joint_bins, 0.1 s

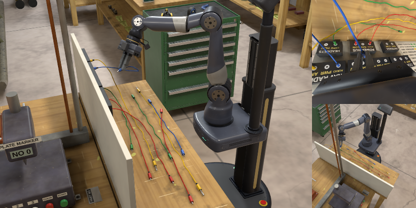R joints 32 14 78 31 71 -63, 507 -152 222, 52 25 -82, -43 90 1, 11. Torso joints 426. Base. Camera 890 1478 1051, -27 -80 -53, -94 33 -3

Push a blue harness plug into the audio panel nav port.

125 129 126 122 120 144 0 128 128 128 128
